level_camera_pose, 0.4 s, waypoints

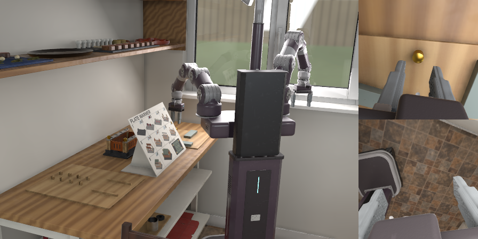R 748 482 2213, 0 100 0, 98 0 17, 94. L -8 648 2374, -1 100 -1, 90 0 -43, 36. Base. Camera 717, 1 26 97, 100 -2 0
R687621803500600500598500517094 L498662844499600499590500457036 B500500500

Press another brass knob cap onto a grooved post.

L498663844499600500590500456036
